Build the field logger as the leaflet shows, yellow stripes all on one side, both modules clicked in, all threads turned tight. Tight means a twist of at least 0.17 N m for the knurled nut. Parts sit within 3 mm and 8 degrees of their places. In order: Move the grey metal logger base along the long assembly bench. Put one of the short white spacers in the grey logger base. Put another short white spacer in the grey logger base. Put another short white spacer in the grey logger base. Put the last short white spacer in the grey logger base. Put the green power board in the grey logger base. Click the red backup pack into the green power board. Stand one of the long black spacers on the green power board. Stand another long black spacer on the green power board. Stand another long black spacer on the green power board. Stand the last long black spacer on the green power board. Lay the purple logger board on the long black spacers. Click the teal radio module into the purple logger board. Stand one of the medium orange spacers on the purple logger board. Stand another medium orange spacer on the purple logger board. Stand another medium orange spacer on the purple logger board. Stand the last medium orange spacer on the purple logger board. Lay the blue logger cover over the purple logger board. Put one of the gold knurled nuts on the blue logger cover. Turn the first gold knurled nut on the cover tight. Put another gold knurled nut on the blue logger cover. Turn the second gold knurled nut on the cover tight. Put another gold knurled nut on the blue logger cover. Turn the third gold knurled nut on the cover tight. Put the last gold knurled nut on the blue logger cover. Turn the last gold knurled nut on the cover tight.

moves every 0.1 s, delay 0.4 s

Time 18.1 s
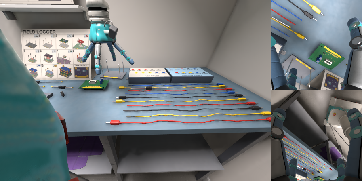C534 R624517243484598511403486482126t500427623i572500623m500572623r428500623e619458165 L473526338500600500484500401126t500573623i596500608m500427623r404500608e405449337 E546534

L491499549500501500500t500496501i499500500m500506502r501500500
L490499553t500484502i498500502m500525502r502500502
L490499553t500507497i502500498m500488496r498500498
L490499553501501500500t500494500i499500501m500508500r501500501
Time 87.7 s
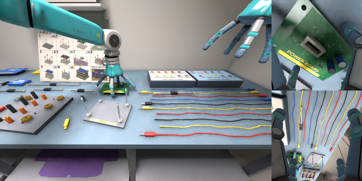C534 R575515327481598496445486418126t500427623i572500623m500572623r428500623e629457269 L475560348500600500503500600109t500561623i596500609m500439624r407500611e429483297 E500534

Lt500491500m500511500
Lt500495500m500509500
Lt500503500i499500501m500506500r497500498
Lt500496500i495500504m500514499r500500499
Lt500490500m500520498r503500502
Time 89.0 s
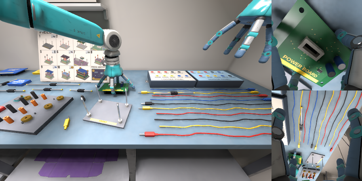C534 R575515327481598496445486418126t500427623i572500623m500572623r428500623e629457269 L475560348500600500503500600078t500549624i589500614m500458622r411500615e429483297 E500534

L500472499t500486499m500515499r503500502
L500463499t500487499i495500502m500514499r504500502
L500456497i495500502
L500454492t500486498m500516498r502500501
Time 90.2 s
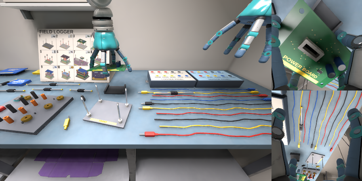C534 R575515327481598496445486418126t500427623i572500623m500572623r428500623e629457269 L476530335500600506510494599078t500548623i579500620m500457622r424500621e414461297 E500534

L501512484501503500500m500517498
L500515494
L500510498
hold
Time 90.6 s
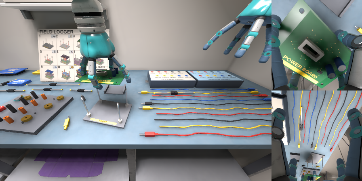C534 R575515327481598496445486418126t500427623i572500623m500572623r428500623e629457269 L476531316502599513519487597077t500548623i579500620m500458622r425500622e407458295 E500534

hold
hold
L500503499500500501500
L501509498500500503500
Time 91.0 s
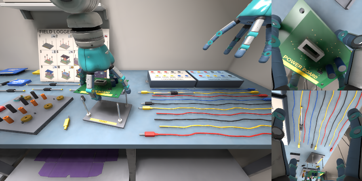C534 R575515327481598496445486418126t500427623i572500623m500572623r428500623e629457269 L476536312502599513522486597076t500548623i579500620m500458622r425500622e407461295 E500534

L501511498500500503500
L500510498
L499508499
L500507499
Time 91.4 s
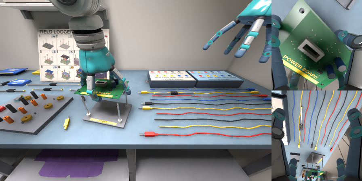C534 R575515327481598496445486418126t500427623i572500623m500572623r428500623e629457269 L476538312501599513522487597076t500548623i579500620m500458622r425500622e407462295 E500534

L501507499
L500506499
L500503499
L500501499
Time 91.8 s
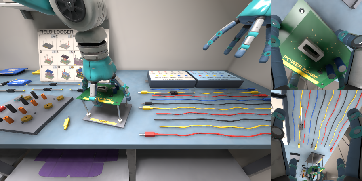C534 R575515327481598496445486418126t500427623i572500623m500572623r428500623e629457269 L476543311499599513522487597076t500548623i579500620m500458622r425500622e409465296 E500534

hold
hold
L499510499
L500520499
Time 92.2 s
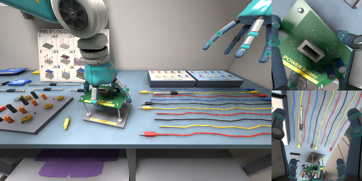C534 R575515327481598496445486418126t500427623i572500623m500572623r428500623e629457269 L476545311499599514522487597076t500548623i579500620m500458622r425500622e410466296 E500534

L500522499
L500519499e505509501
L500514499e505506501
L500509499t500489499i498500501m500513499e502506500
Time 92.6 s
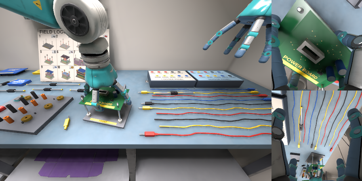C534 R575515327481598496445486418126t500427623i572500623m500572623r428500623e629457269 L476549311499599513522487597075t500547623i579500620m500458622r424500621e410468296 E500534

L500504499t500496500i499500500m500505500e499506499
L500501499t500501500i500500501m500500501e501502500
Lt500502500i499500500m500499500e500501500
L500498499t500502500i499500500m500498500
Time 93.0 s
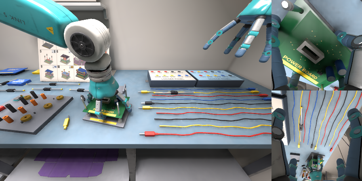C534 R575514327481598496445486418126t500427623i572500623m500572623r428500623e628457269 L476556311499599513522487597076t500547623i579500620m500458622r424500621e412472297 E500534

Lt500503500i499500500m500497500
Lt500514500i508500496m500483500r491500496
Lt500517501i513500493m500475500r485500492
Lt500514500m500473498r487500492
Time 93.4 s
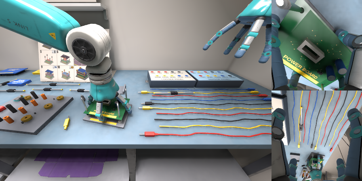C534 R575515327481598496445486418126t500427623i572500623m500572623r428500623e628457269 L476558311499599513522487597082t500550623i580500619m500455622r424500621e412474296 E500534

Lt500504500i509500493m500478497r489500492
Lt500498500m500496499r492500493
Li503500497m500505501r493500495
Lm500508502
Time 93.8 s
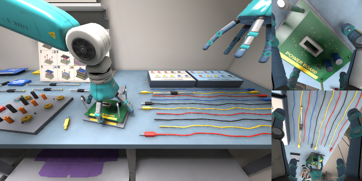C534 R575515327481598496445486418126t500427623i572500623m500572623r428500623e628457269 L476557311499599513522487597111t500565623i589500615m500440623r415500617e412474296 E500534

hold
Lm500503501
hold
hold
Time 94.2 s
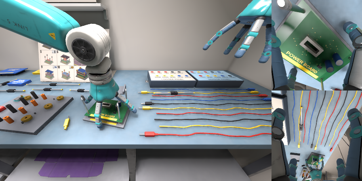C534 R575515327481598496445486418126t500427623i572500623m500572623r428500623e629457269 L476558311499599513522487597121t500565623i592500612m500431622r405500609e412474296 E500534

L500490499499500500500m500501500
L500479499
L500470500497500500500
L500465500495500500500
L500462500494500499500
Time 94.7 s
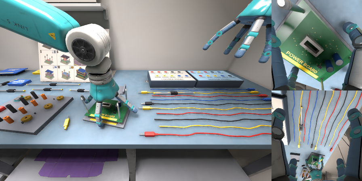C534 R575515327481598496445486418126t500427623i572500623m500572623r428500623e629457269 L476557311499599513522488597117t500564623i592500612m500435623r404500609e412474296 E500534

L500463500493500499500
L500470499494499500500
L500478500497499500500
L500488500498500500500
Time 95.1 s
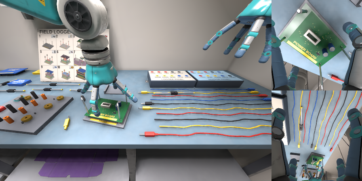C534 R575515327481598496445486418126t500427623i572500623m500572623r428500623e629457269 L476544311499600508522493597116t500564623i592500612m500435623r404500609e410467296 E500534

L500495499
hold
hold
hold
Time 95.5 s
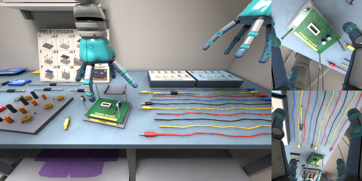C534 R575515327481598496445486418126t500427623i572500623m500572623r428500623e629457269 L476533311500600501521499598116t500564623i592500612m500435623r404500609e408461296 E500534

hold
hold
L500500499
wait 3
Lt500501500i502500498
Lt500503500i497500502m500497500r506500505
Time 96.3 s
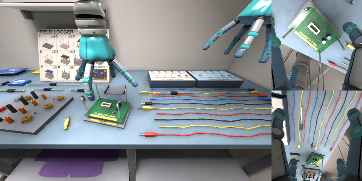C534 R575515327481598496445486418126t500427623i572500623m500572623r428500623e629457269 L476533311500600500522500598116t500564623i592500612m500435623r404500609e408461295 E500534

Lt500505500i489500507m500495500r514500510
Lt500507500i484500509m500493500r521500513
Li486500507r519500510
Li492500503m500497500r512500506
Li498500500
Li502500498
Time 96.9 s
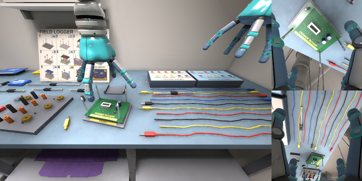C534 R575515327481598496445486418126t500427623i572500623m500572623r428500623e629457269 L476533311500600500522500598123t500568623i584500618m500432623r412500615e408461295 E500534

Li503500497
L492498499501498500500t500492500i495500497m500509500r509500500
L479498498501495500500t500488500i491500497m500512500r512500500
L467499498500492500500m500512500r511500500e472494489
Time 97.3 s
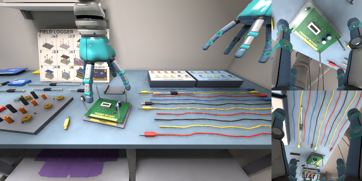C534 R575515327481598496445486418126t500427623i572500623m500572623r428500623e629457269 L476533311500600500522500598126t500573623i569500626m500427623r427500623e408461295 E500534

L460499498500490500500t500491499i492500498m500511499r511500499
L458498497500489500500t500494500i489500500m500511500r511500500
L457499497500489500500t500495500i488500500m500512500r511500500
L456499497500489500500t500495500i487500500m500512500r512500500
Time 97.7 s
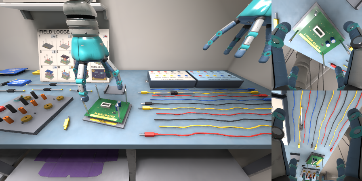C534 R575515327481598496445486418126t500427623i572500623m500572623r428500623e628457269 L470533311500600500516500599114t500564624i562500624m500437624r436500624e404460294 E500534

L457498497500489500500t500493500i488500500m500512500r512500500
L457499497499489500500t500492500i488500500m500512500r512500500
L457499497499490500500t500492500i489500500m500511500r512500500
L457498497500490500500t500492500i495500500m500505500r505500500
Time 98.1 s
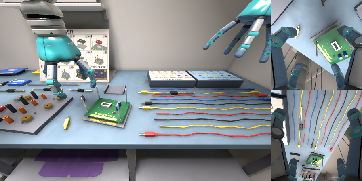C534 R575515327481598496445486418126t500427623i572500623m500572623r428500623e629457269 L451533310500600501500499600093t500556624i551500623m500449623r448500623e389458286 E500534

L457498498500489500500t500492500i495500500m500505500r505500500e478493473
L457499498500489501500t500489500r503500500
L457499498500489501500t500498499i494500499m500506499r506500499
L456499497500489500500t500494498i488500497m500512497r513500497
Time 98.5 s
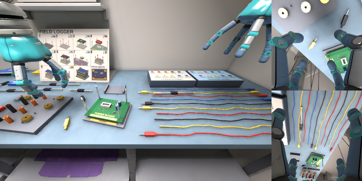C534 R575515327481598496445486418126t500427623i572500623m500572623r428500623e629457269 L432533309500600500484500599072t500547624i538500623m500462623r461500623e375456275 E500534

L456498497500489500500t500498500i499500500m500501500r502500500
L457498497500489500500t500492499i494500499m500506499r506500499
L457499498500489500500t500498501i506500502m500494502r494500502
L457499498500489501500i505500501m500495501r495500501
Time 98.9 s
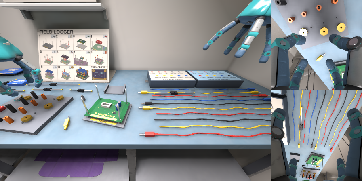C534 R575515327481598496445486418126t500427623i572500623m500572623r428500623e629457269 L413533309500600500467500594059t500539623i534500623m500467623r466500623e365454263 E500534

L457499497500489501500
L459504497500490500500
L462512498500490500500
L471518498500492500500
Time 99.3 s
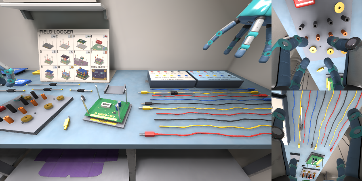C534 R575515327481598496445486418126t500427623i572500623m500572623r428500623e629457269 L393533308500600500451500587050t500534623i530500623m500470623r470500623e359453251 E500534

L484521499e500504503
L495517499
L500508499
L500501499
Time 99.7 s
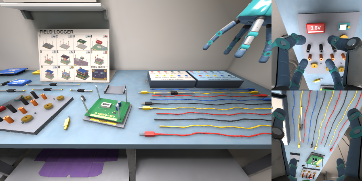C534 R575515327481598496445486418126t500427623i572500623m500572623r428500623e629457269 L376536308500600500438501579056t500535623i535500623m500466623r466500623e357453245 E500534

hold
hold
hold
hold
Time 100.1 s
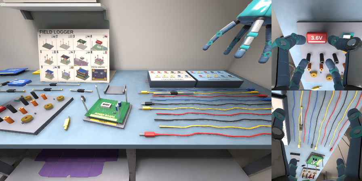C534 R575515327481598496445486418126t500427623i572500623m500572623r428500623e629457269 L373543307500600500437500578056t500535623i535500623m500466623r466500623e357455246 E500534

L500498499
hold
L500498500
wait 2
L500511498
L500522498
L500526499
L500525499
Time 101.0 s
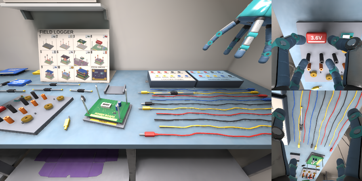C534 R575515327481598496445486418126t500427623i572500623m500572623r428500623e629457269 L373543308500600500437500578056t500535623i535500623m500466623r466500623e357455246 E500534

L500520498
L500513498
L500506499
hold
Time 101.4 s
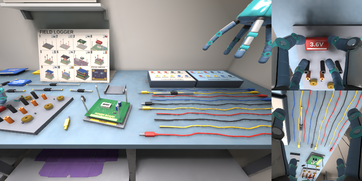C534 R575515327481598496445486418126t500427623i572500623m500572623r428500623e629457269 L373552307500600500437500578056t500535623i535500623m500466623r466500623e357458248 E500534

hold
Lt500496500i496500500m500504500r504500500
Lt500495500i495500500m500505500r505500500
Lt500495500i495500500m500505500r505500500
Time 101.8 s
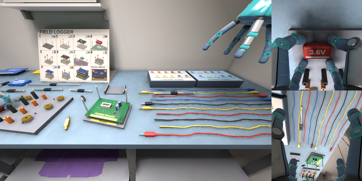C534 R575515327481598496445486418126t500427623i572500623m500572623r428500623e629457269 L373558307500600500437500578056t500535623i535500623m500466623r466500623e358462251 E500534

Lt500495500i495500500m500505500r505500500
Lt500495500i495500500m500505500r505500500
Lt500499500i495500500m500505500r505500500
Lt500498499i498500499m500501499r502500499
Lt500489496i485500495m500514495r514500495
